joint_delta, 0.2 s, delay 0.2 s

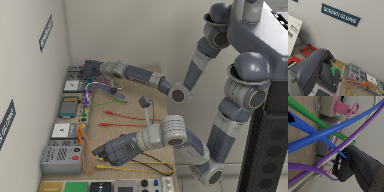R joints -3 30 32 68 -43 -22 -45, 637 -486 69, 23 -90 -37, 97 23 5, 0, tips 17 36 106, 19 56 108, 7 45 62, -10 43 56, -22 42 51. L joints 26 26 8 117 34 -90 40, 514 295 243, 50 -63 -59, -78 -62 0, 14, tips 17 -27 106, 17 -68 108, 6 -44 74, -10 -40 66, -21 -39 60. Torso joints 614. Base. Camera 430 1170 999, -3 -83 -55, -100 3 1

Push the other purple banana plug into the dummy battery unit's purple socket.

R487496518486452523539499t501506497i501494497m500500500r500500500l500500500 L500500500500500500500501t499500500i500500500m500500500r500500500l500500500 B500500500
